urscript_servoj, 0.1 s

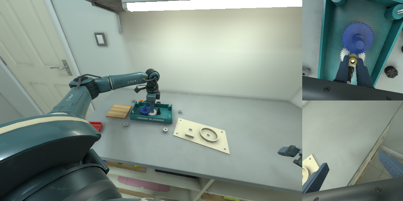R joints 92 52 -86 136 -130 98 -85, 451 -203 153, 69 -18 -70, -26 -96 -1, 110. L joints 84 61 -83 90 -93 91 -31, 492 360 54, 0 0 -100, 87 50 0, 17. Torso joints 337. Base. Head 39 34. Camera 99 55 444, 65 52 -56, 62 -78 0
servoj([1.6068, 0.9106, -1.4950, 2.3711, -2.2706, 1.7137, -1.4898]) # right
rq_move(0) # right
servoj([1.4633, 1.0574, -1.4538, 1.5677, -1.6221, 1.5880, -0.5414]) # left
rq_move(216) # left
set_torso([0.337])
set_base([0.000, 0.000, 0.0000])
set_head([0.6729, 0.5889])

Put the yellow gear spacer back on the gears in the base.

servoj([1.6067, 0.9097, -1.4953, 2.3700, -2.2707, 1.7136, -1.4901]) # right
servoj([1.4538, 1.0571, -1.4567, 1.5659, -1.6265, 1.5761, -0.5427]) # left
rq_move(254) # left
set_base([0.000, 0.000, -0.0001])
set_head([0.6707, 0.5884])
